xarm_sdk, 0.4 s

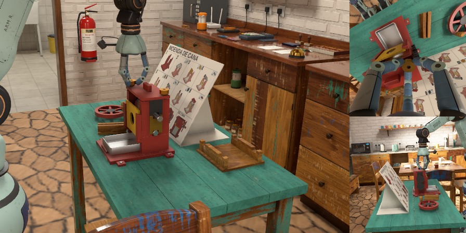R 403 202 212, 1 2 -100, 79 62 2, 23, tips 0 -18 146, 18 10 146, -17 10 146. Base. Camera 27 -997 540, 38 86 -34, 92 -40 2
arm.set_servo_cartesian([403.0, 202.1, 211.7, 179.0, -0.4, 128.2])
arm.set_gripper_position(138)
arm.move_thumb(0.0, -17.9, 146.4)
arm.move_index(18.0, 10.5, 146.0)
arm.move_middle(-16.8, 10.4, 146.3)
base.move(0.0, 0.0, 0.0)

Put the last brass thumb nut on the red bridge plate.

arm.set_servo_cartesian([401.4, 203.7, 211.6, 179.0, -0.8, 75.1])
arm.set_gripper_position(49)
arm.move_thumb(1.0, -8.6, 142.2)
arm.move_index(3.3, 3.1, 138.9)
arm.move_middle(-3.7, 3.5, 140.3)
base.move(0.1, 0.0, 0.0)
